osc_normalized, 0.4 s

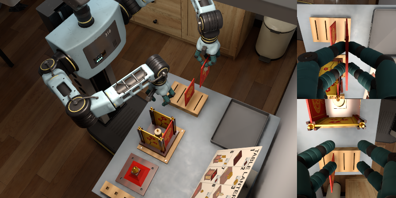R 443 -19 244, -1 -2 -100, -99 -15 1, 31, tips 19 -24 131, 19 24 131, -19 24 131, -19 -24 131. L 520 195 329, 0 -1 -100, 99 16 0, 0, tips 19 7 130, 19 -6 130, -19 -6 130, -19 7 130. Base. Camera 889 -453 1317, -39 32 -86, 77 63 -11

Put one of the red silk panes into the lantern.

[0.137, 0.506, -0.151, 0.000, 0.000, 0.000, 0.43, 0.000, 0.000, 0.000, 0.000, 0.000, 0.000, 0.000, 0.000, 0.000, 0.000, 0.000, 0.000, 0.171, 0.523, -0.041, 0.000, 0.000, 0.000, 1.00, 0.000, 0.000, 0.006, 0.000, 0.006, 0.001, 0.000, 0.000, 0.000, 0.000, 0.000, 0.000, 0.000, 0.000, 0.000]
